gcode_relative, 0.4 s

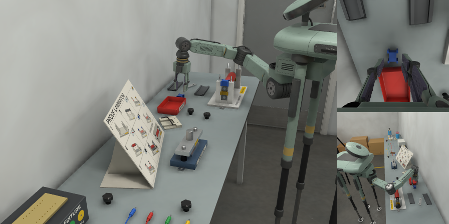R 761 104 77, 6 2 -100, -97 -24 -7, 45. Base. Camera -362 1529 735, 59 -69 -41, -77 -64 -3

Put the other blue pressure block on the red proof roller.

G91 G1 X1.3 Y0.7 Z-7.9 A-0.6 B3.2 C1.2 S44.9
